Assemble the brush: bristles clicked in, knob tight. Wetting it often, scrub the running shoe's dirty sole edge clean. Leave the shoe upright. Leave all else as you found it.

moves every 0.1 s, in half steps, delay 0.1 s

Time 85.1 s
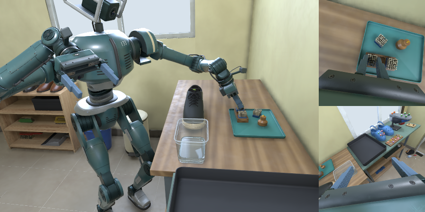C525 R457553396564553444434500425110e359562415 L586620491550586490481500402024e549588569

L498520499
L498522499
hold
hold
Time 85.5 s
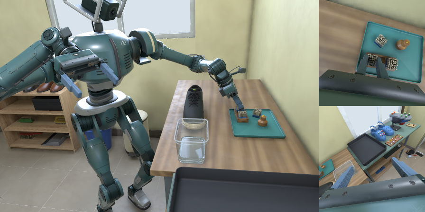C525 R457553396564553444434500424110e358562415 L586620491551585490482499402024e549589569

L498516500
L498510500
L501504498
L505498497
L510492498
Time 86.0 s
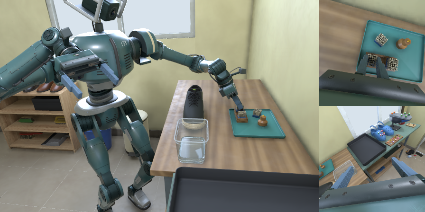C525 R457553396564553444434500425110e359562415 L586621490549587491481500402024e549589568

L510500500
L508510498
L504516499
L500520500
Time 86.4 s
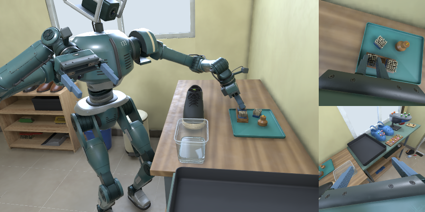C525 R457553396564553444434500424110e359562415 L588620490549586490481500402024e549588568

L500522502
hold
hold
L500518500
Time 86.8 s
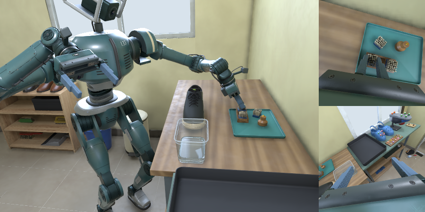C525 R457553396564553444434500424110e358562415 L588620490550586489481499402024e549588569

L500512500
L498504500
L496498501
L494494501
L496492501
